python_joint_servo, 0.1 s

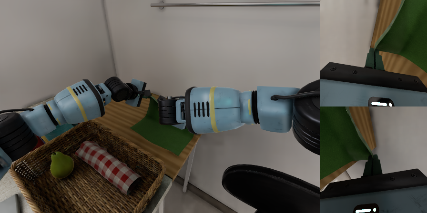R joints 123 -2 -119 76 54 -80 22, 657 -31 1029, 76 -35 -54, 49 -22 84, 2. L joints 98 34 -77 73 61 -37 -69, 754 176 1036, 77 -35 -54, -49 23 -84, 2. Torso joints 458. Base. Head 10 35. Camera 168 15 1392, 81 14 -57, 17 -99 0
right.servo_j([2.152, -0.037, -2.084, 1.318, 0.937, -1.401, 0.388])
right.gripper.move(0.002)
left.servo_j([1.707, 0.593, -1.351, 1.271, 1.060, -0.642, -1.198])
left.gripper.move(0.002)
torso.move(0.458)
base.move(0.000, 0.000, 0.000)
head.move(0.173, 0.610)

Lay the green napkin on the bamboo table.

right.servo_j([2.125, -0.045, -2.119, 1.270, 0.921, -1.355, 0.393])
right.gripper.move(0.000)
left.servo_j([1.690, 0.544, -1.357, 1.193, 1.047, -0.607, -1.211])
left.gripper.move(0.000)
head.move(0.172, 0.607)
